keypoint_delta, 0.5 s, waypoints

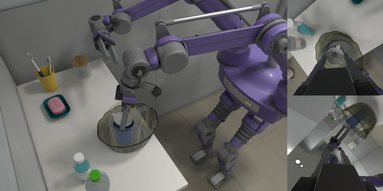R -117 585 712, 32 -2 -95, 69 69 22, 36. L -69 690 523, -20 98 -5, 1 6 100, 60. Camera 827, 0 74 67, 100 0 0

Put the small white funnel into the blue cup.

R500500500 L500512500500499496500500505
